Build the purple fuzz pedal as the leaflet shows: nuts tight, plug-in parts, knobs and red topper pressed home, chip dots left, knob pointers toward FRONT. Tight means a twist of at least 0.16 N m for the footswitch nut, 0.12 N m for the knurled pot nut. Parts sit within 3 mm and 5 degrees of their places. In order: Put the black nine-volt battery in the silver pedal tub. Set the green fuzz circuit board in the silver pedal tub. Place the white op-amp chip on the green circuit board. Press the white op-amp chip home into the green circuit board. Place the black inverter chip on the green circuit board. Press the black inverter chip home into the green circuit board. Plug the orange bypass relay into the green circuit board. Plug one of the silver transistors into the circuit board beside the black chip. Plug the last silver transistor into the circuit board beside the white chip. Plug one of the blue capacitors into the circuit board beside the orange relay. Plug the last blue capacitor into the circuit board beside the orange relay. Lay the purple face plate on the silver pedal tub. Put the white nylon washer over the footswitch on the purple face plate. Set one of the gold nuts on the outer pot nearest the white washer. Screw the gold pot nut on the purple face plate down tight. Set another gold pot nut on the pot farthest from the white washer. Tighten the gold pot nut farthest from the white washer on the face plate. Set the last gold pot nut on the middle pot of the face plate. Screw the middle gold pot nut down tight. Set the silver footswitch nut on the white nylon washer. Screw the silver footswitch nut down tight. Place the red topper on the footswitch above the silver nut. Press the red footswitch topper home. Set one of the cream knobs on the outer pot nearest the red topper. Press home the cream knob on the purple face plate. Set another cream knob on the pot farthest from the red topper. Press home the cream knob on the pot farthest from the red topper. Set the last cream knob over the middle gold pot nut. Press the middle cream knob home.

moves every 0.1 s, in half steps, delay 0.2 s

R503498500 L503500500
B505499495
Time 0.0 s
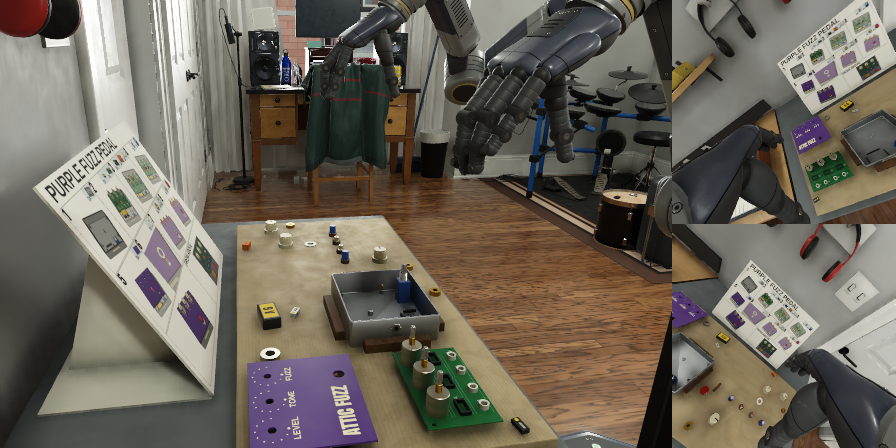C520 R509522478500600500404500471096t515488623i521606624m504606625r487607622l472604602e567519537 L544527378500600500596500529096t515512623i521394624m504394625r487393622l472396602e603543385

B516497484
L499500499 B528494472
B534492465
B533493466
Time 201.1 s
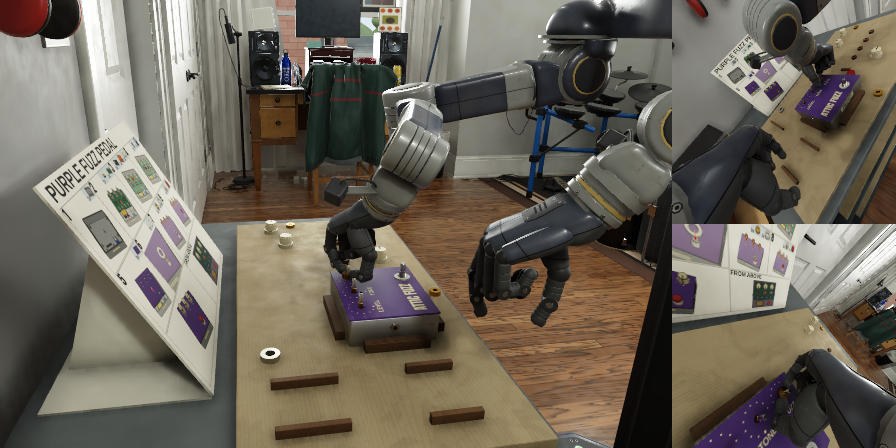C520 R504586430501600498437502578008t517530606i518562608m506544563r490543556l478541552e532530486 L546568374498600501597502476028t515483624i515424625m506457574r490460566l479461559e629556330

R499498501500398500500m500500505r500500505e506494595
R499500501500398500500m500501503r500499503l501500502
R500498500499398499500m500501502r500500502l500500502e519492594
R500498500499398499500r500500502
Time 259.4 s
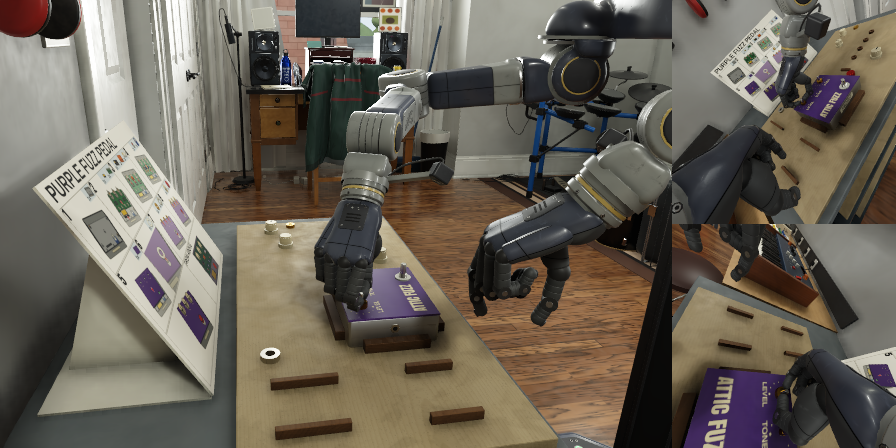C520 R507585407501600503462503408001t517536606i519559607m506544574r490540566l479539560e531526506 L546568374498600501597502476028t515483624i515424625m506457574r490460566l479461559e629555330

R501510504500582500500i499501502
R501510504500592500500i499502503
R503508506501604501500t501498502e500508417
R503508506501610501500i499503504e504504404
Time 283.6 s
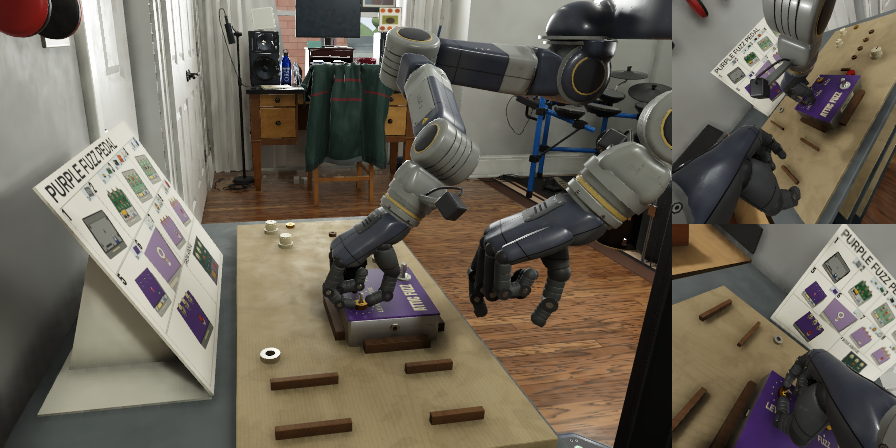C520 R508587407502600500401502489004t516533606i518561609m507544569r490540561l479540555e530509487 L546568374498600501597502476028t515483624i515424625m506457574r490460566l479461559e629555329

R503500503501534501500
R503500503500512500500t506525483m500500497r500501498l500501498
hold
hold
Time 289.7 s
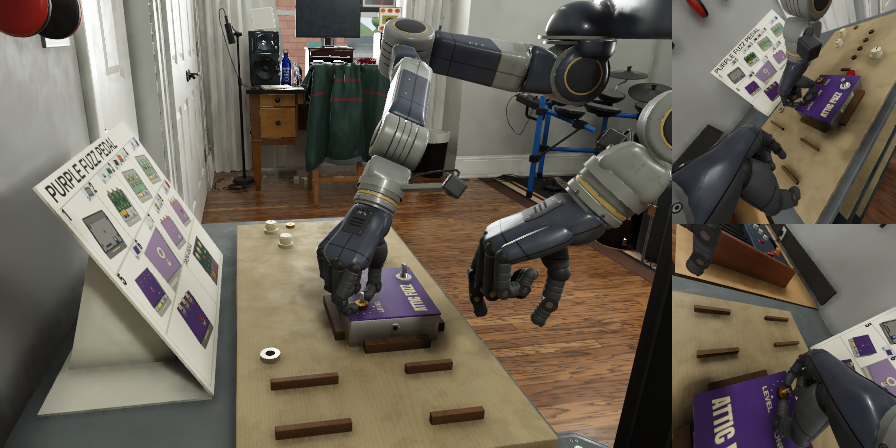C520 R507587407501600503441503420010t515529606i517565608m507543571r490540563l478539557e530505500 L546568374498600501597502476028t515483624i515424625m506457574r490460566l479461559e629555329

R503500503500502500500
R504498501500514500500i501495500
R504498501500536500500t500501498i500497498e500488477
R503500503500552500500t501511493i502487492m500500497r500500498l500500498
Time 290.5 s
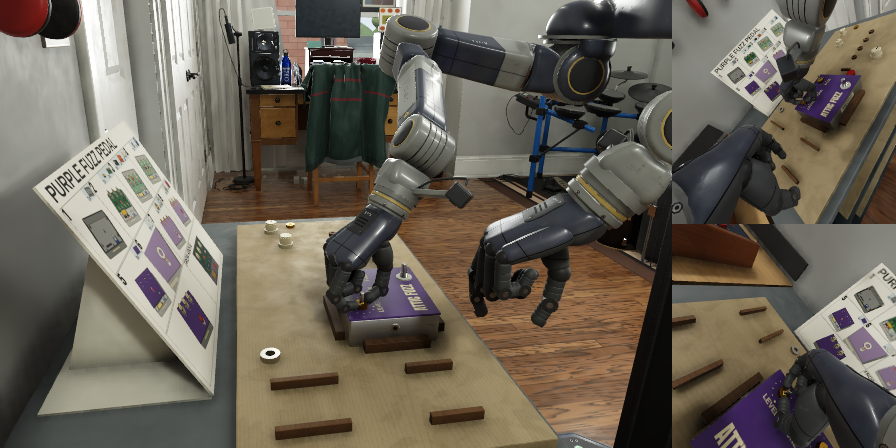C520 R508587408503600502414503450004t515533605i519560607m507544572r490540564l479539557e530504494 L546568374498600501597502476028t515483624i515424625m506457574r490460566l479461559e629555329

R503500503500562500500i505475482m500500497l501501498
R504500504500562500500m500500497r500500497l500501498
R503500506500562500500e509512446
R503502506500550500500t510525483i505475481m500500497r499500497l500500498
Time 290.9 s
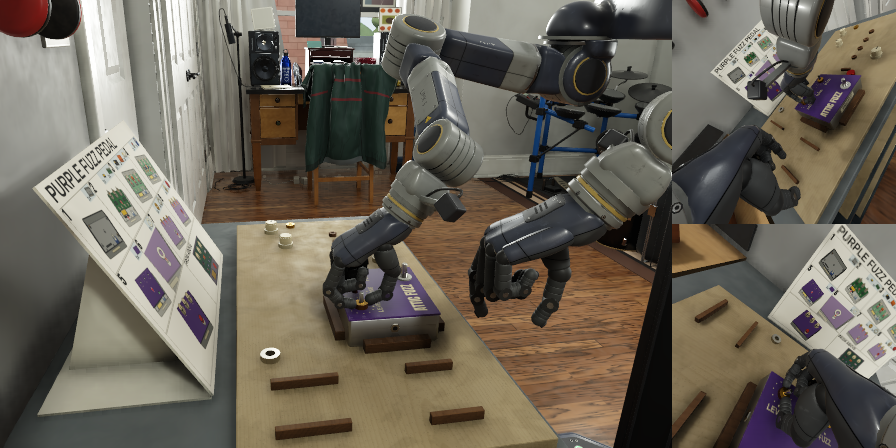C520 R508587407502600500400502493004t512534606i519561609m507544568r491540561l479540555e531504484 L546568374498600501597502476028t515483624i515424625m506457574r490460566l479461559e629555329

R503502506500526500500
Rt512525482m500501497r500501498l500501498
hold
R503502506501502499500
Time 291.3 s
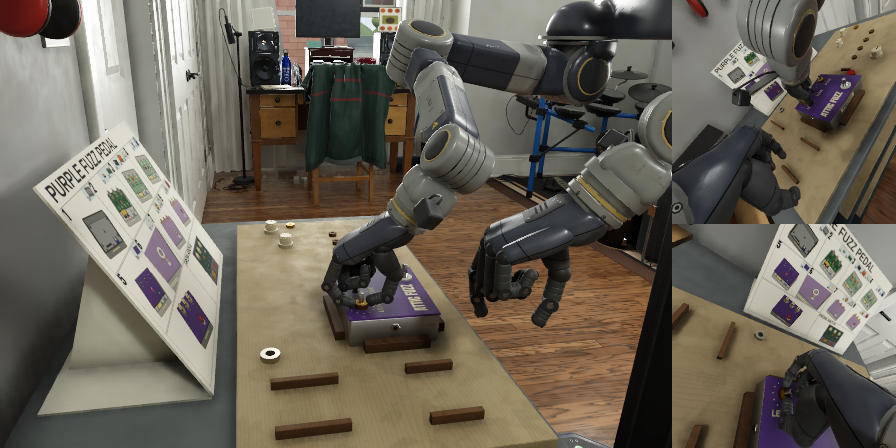C520 R508587407502600499402502520004t510534606i519561609m507544565r490540558l479541552e533506476 L546568374498600501597502476028t515483624i515424625m506457574r490460566l479461559e629555329

Rt513525482r499501499
hold
R501498501500500500500
Rr500502499
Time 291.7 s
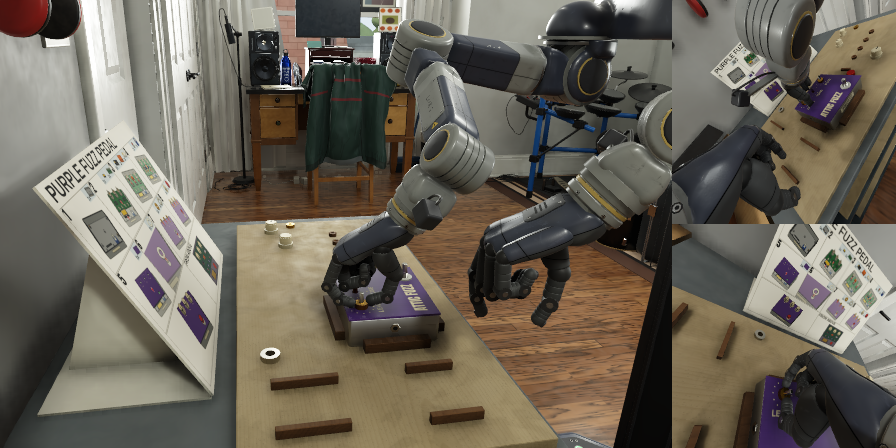C520 R508587407502600500402502521004t510534606i519561609m507545563r490541557l478542551e533506475 L546568374498600501597502476028t515483624i515424625m506457574r490460566l479461559e629555329

hold
hold
Rt510518490i503482489
Rt502505498i500495498r500499500
Rt500499500i501501500
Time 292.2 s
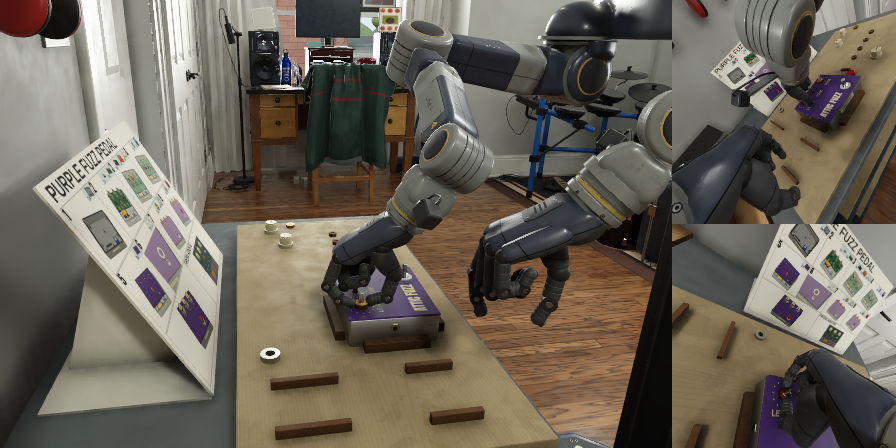C520 R508587407502600500402502520004t511534607i519561609m507545563r490543556l478542551e533506475 L546568374498600501597502476028t515483624i515424625m506457574r490460566l479461559e629555329

Rt501497500i501502500
Rt500496500i500504500
Rt500494500i499506500m500500501r500500501l500500501
R501500501t503496500i499504499m500499505r500499504l500499501
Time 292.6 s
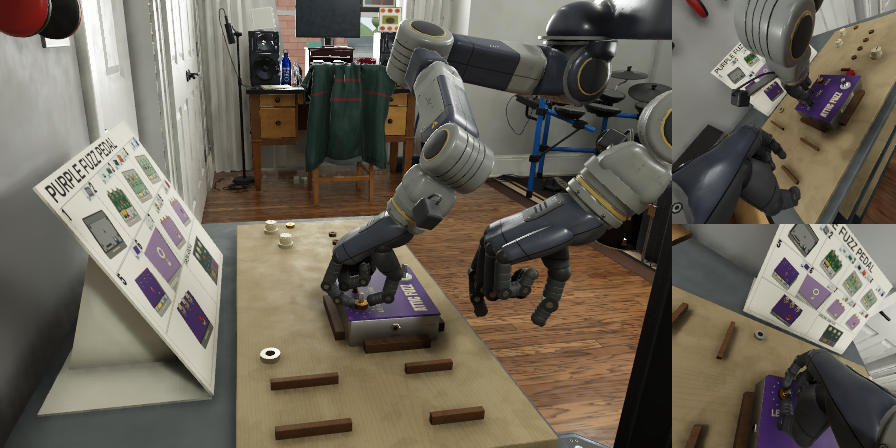C520 R508587407502600500402502521007t511532607i519562609m507545563r490542556l478542551e533506475 L546568374498600501597502476028t515483624i515424625m506457574r490460566l479461559e629555329

Rt505498500m500500506r500499503l501498505
Rt505500500i499500499m500500506r500499506l500499503
R503496506m499500506
R503492506500502500500t502500500l500500502
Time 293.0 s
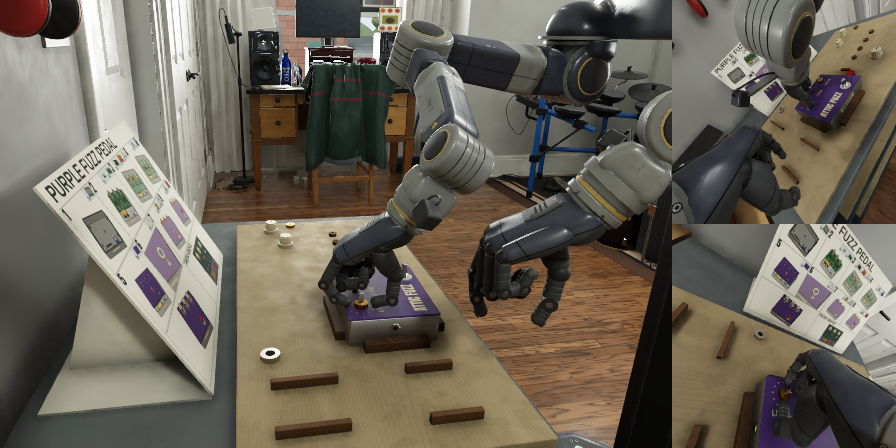C520 R508587407502600500402502521013t514527607i518567608m507544568r490541560l479540555e533507475 L546568374498600501597502476028t515483624i515424625m506457574r490460566l479461559e629555329

R501484504m500500503r500500502
R501478501r500500502
R501476501m500500501r500500502l500500502
R501478501
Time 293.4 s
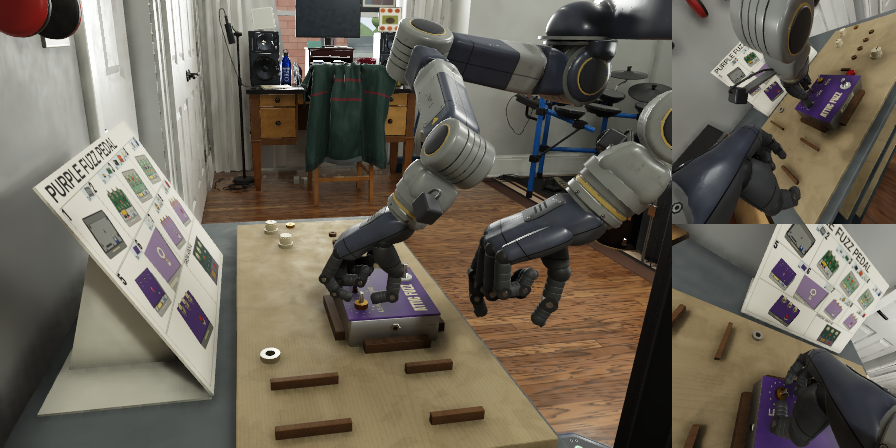C520 R508585408502600500402502522013t517527607i517567608m506544574r490541564l478540557e533506476 L546568374498600501597502476028t515483624i515424625m506457574r490460566l479461559e629555329

R501486504
hold
hold
R494494523500504500500t500498500i500501500l501499501
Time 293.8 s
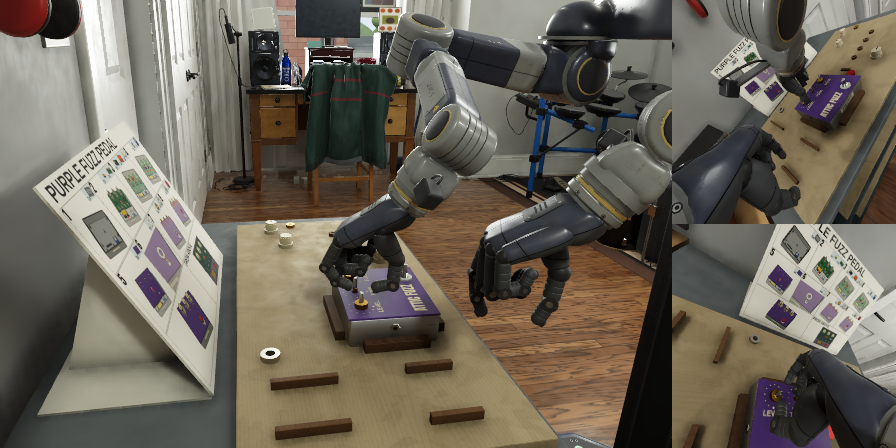C520 R508581408502600500402502522013t517527607i517567608m506544574r490541566l478540559e533504476 L546568374498600501597502476028t515483624i515424625m506457574r490460566l479461559e629555329

R487488549500508500500e494486537
R478490580500514500500t500499500i500501500e492482561
R472496600500518500500e493484576
R469498609500518500500e496488582
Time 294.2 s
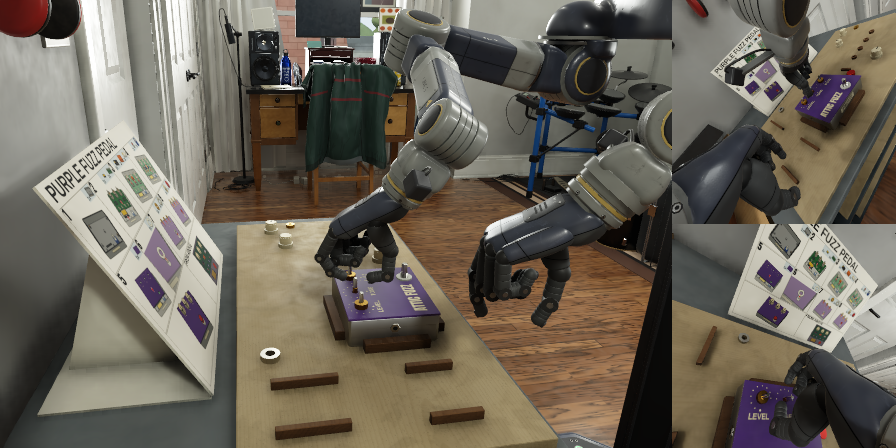C520 R506580415502600500403502526015t517526607i517567608m506544574r490541566l479539559e532502481 L546568374498600501597502476028t515483624i515424625m506457574r490460566l479461559e629555329

R468498610500518500500e502486582
R469498609500518500500e508484579
R470500607500518500500e512486575
R469498609500520500500e515490572
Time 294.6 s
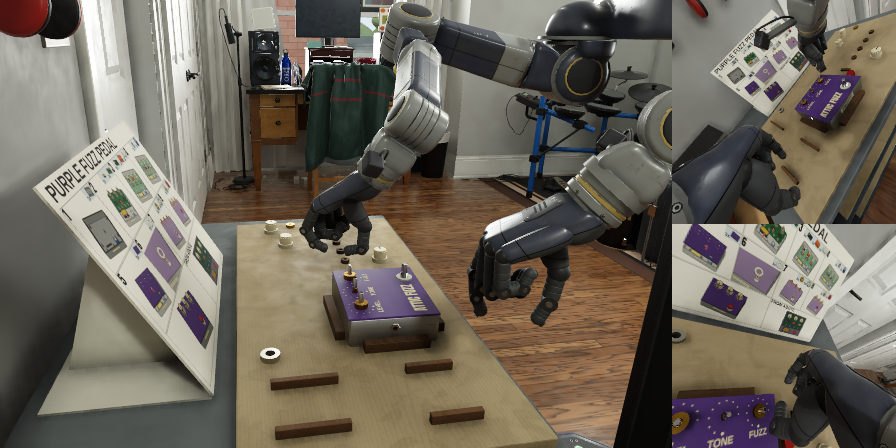C520 R499579438502600499408502539015t517526607i517568608m506544574r490541566l479539559e531499498 L546568374498600501597502476028t515483624i515424625m506457574r490460566l479461559e629555329

R469498609500520500500e518494570
R469498609500518500500e522494568
R469500609501518501500e523494561
R468498607501518501500e525496557
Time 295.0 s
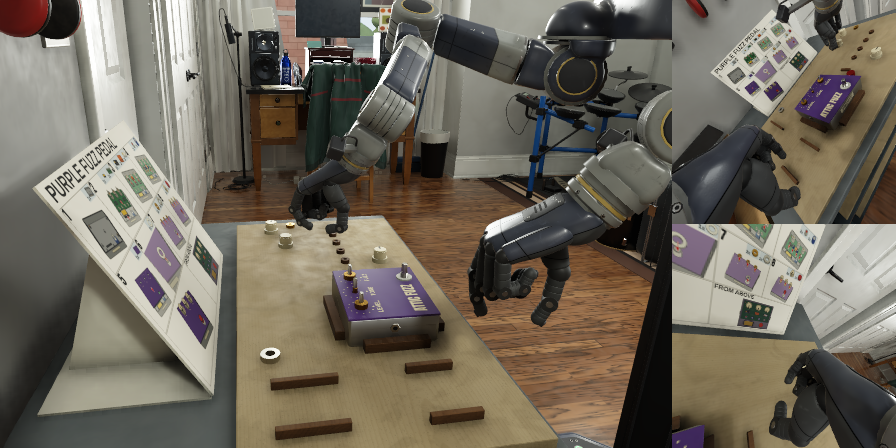C520 R491579462502600499415503552015t517526607i517568608m506544574r490541566l479539559e534496515 L546568374498600501597502476028t515483624i515424625m506457574r490460566l479461559e629555329

R468498607500518500500e528498557
R469500609500520500500e526500550
R469502609500520500500e525502543
R469510606500518500500e521512538
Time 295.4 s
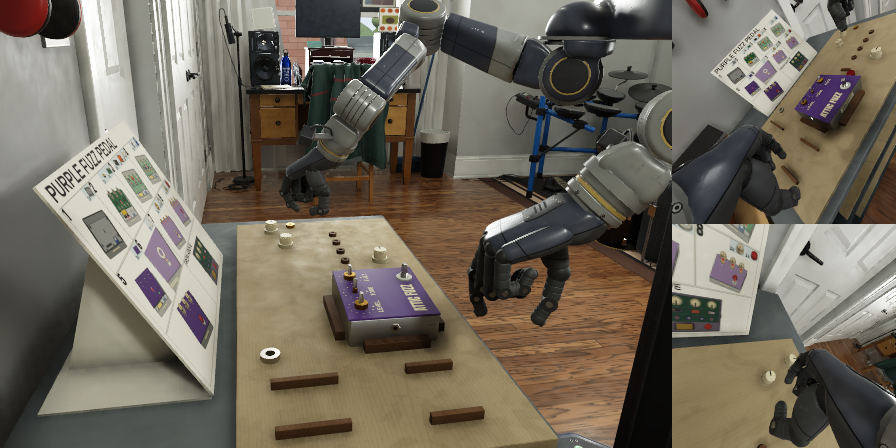C520 R484579486502600499423502564015t517526607i517568608m506544574r490541566l479539559e540495529 L546568374498600501597502476028t515483624i515424625m506457574r490460566l479461559e629555329

R469520600501516501500e515516530
R476536582501514501500
R484546558500510500500
R493542532500506500500
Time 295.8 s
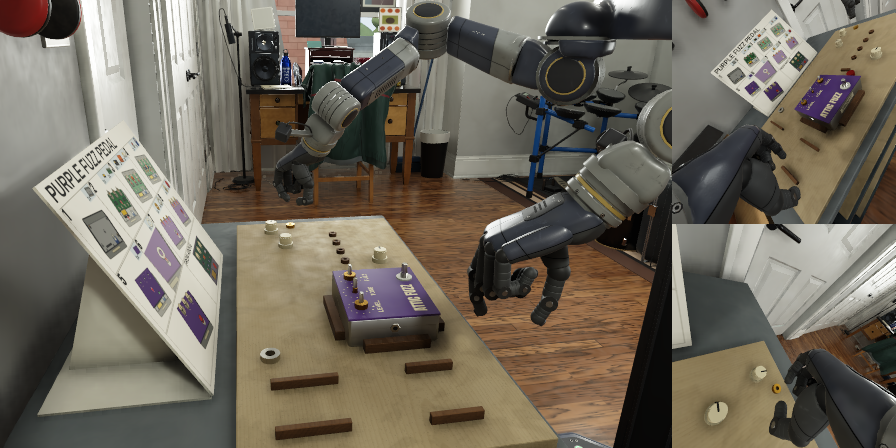C520 R476583508502600499432502573015t517526607i517568608m506544574r490541566l479539559e545496538 L546568374498600501597502476028t515483624i515424625m506457574r490460566l479461559e629555329

R498532513
R501518501
hold
hold
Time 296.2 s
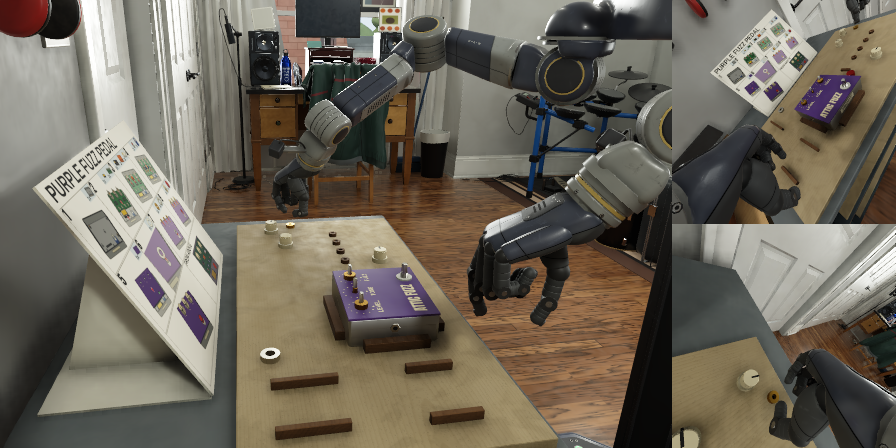C520 R474592514502600498435503576015t517526607i517568608m506544574r490541566l479539559e545503540 L546568374498600501597502476028t515483624i515424625m506457574r490460566l479461559e629555329

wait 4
R501498499
hold
hold
hold
R501504499499500501500
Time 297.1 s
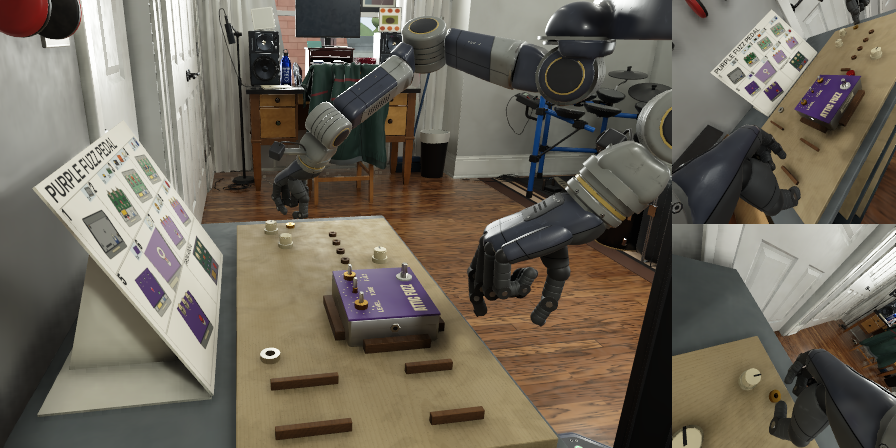C520 R475592514502600499435502576015t517526607i517568608m506544574r490541566l479539559e545504540 L546568374498600501597502476028t515483624i515424625m506457574r490460566l479461559e629555329

R501510499
R501516499
R501520499e493510493
R503518500e494508494
R501514501e496508496
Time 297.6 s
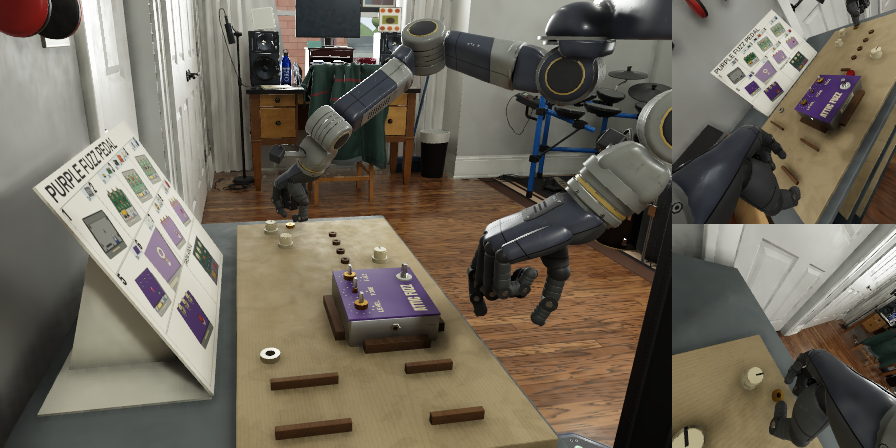C520 R474594514502600498435503576015t517526607i517568608m506544574r490541566l479539559e544505540 L546568374498600501597502476028t515483624i515424625m506457574r490460566l479461559e629555329

R501510501
R501506501
hold
hold
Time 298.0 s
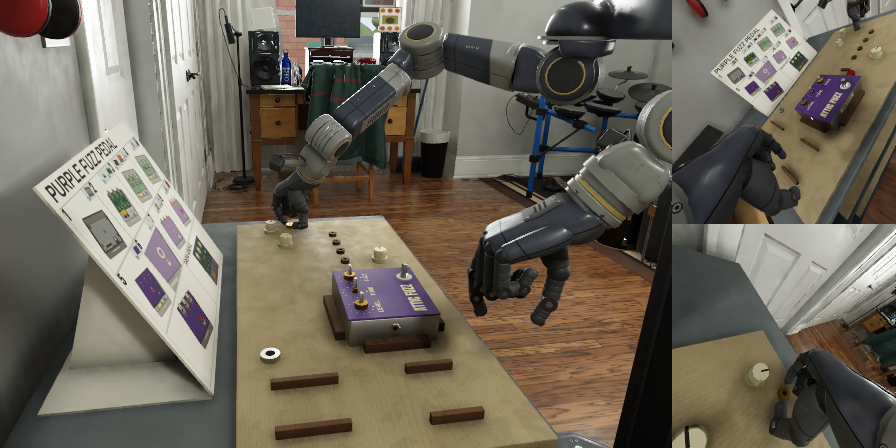C520 R474598513502600498435503576015t517526607i517568608m506544574r490541566l479539559e544507539 L546568374498600501597502476028t515483624i515424625m506457574r490460566l479461559e629555329

hold
hold
R503500500i499501500
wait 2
Rt500504500i500496501
Rt501505500
Ri501495500
Ri501495500
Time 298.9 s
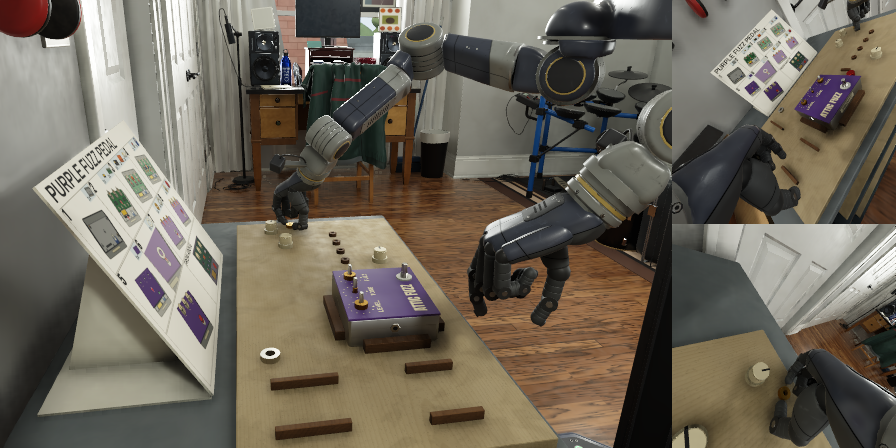C520 R474598514501600498435502576012t517528607i517567608m506544574r490541566l479539559e544507539 L546568374498600501597502476028t515483624i515424625m506457574r490460566l479461559e629555329

Rt500501500i501495500
Rt499502500i500495500
Ri500495500
Rt500500499i500498499
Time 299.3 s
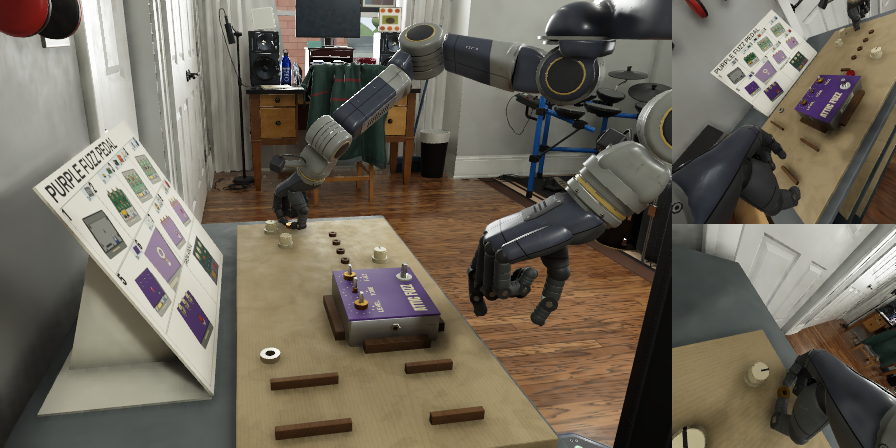C520 R474598514501600498435502576007t518531607i518562608m506544574r490541566l479539559e544507539 L546568374498600501597502476028t515483624i515424625m506457574r490460566l479461559e629555329

Rt501502498i501496498m500500498r500500498l500500498
Rt501506497i501494497m500500497r500500497
Ri501494497m500500497r500500497l501500497
Rt501507497i501493497m500500497r500500497
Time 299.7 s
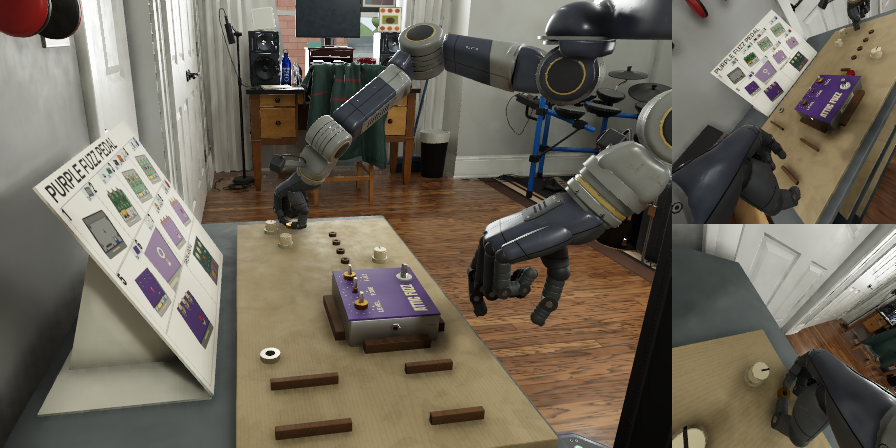C520 R474598514502600498435502576005t518532606i518560608m506544573r490541565l479539558e544507539 L546568374498600501597502476028t515483624i515424625m506457574r490460566l479461559e629555329

Rm500500497r500500497l501501498
R501496501m500500497r500500497l501501498
R501492501m500500497r500500497l500500498
R501486501m500500497l500500498
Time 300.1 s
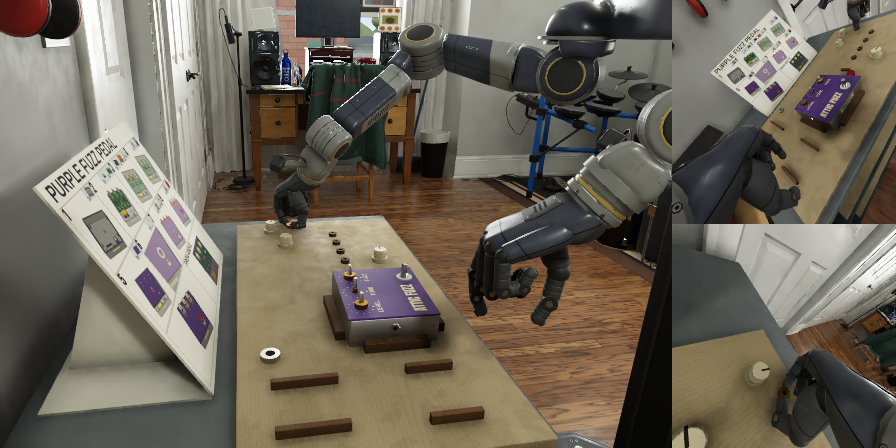C520 R475598514502600498435503576005t518533606i518560608m506544569r490541561l479540555e544507539 L546568374498600501597502476028t515483624i515424625m506457574r490460566l479461559e629555329

R503482500m500500497r500501497l500500498
R500480500
R500480500m500501498l500501499
R503482500
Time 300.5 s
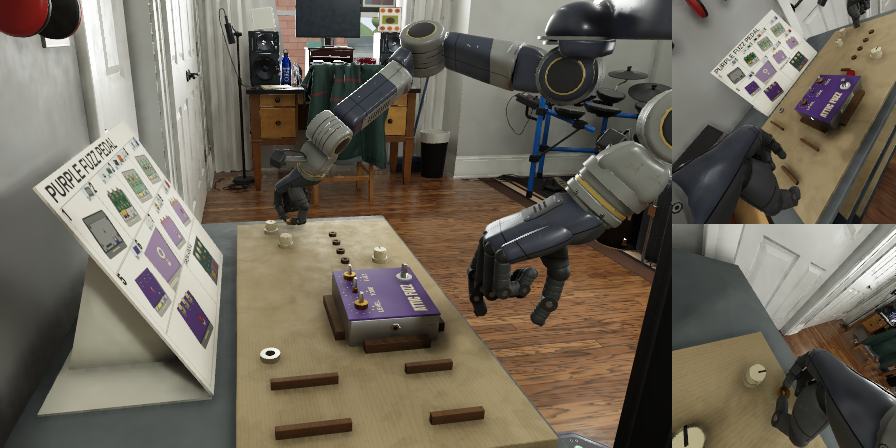C520 R475595514502600498435502576005t518533606i518560608m506544565r490541558l479540553e544506539 L546568374498600501597502476028t515483624i515424625m506457574r490460566l479461559e629555329

R503486500m500501498r499501499l500501499
hold
hold
hold
